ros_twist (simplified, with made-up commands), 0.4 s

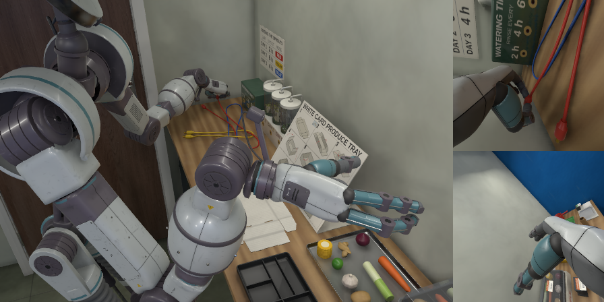R 666 -403 1324, 91 35 -21, 35 -93 -2, 119, tips 21 -14 152, 30 130 154, 6 130 155. L 340 1053 844, -10 69 -72, -99 -13 1, 3, tips 23 -41 133, 28 -74 136, 9 -56 78. Base. Camera 445 -931 1730, -3 85 -53, 100 0 -6

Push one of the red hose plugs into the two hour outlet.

right_twist: {linear: {x: 0.000, y: 0.000, z: 0.000}, angular: {x: 0.00, y: 0.00, z: 0.00}}
right_gripper: {position: 0.119}
right_thumb: {thumb_x: 0.000, thumb_y: 0.000, thumb_z: 0.000}
right_index: {index_x: 0.000, index_y: 0.000, index_z: 0.000}
right_middle: {middle_x: 0.000, middle_y: 0.000, middle_z: 0.000}
left_twist: {linear: {x: 0.054, y: -0.069, z: 0.120}, angular: {x: 0.14, y: 0.35, z: -0.78}}
left_gripper: {position: 0.000}
left_thumb: {thumb_x: 0.002, thumb_y: -0.012, thumb_z: -0.010}
left_index: {index_x: 0.004, index_y: 0.010, index_z: -0.008}
left_middle: {middle_x: 0.000, middle_y: -0.001, middle_z: 0.004}
cmd_vel: {linear: {x: 0.000, y: 0.000}, angular: {z: 0.000}}
